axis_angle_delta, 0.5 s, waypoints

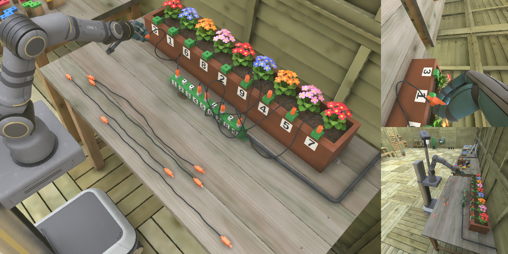R 594 101 215, 62 -22 -75, 51 84 18, 9, tips 12 26 104, 18 47 105, 3 48 104. Base. Camera 22 -801 1035, 40 45 -79, 75 -66 0

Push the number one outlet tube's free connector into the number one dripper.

position: 12.6 1.7 -0.4; rotation: -0.73 -0.66 -0.17 24.7; gripper: 0.0; thumb: 0.2 1.6 -0.5; index: -0.1 -0.9 -0.4; middle: 0.1 -0.4 -0.2
base: 0.0 0.0 0.0
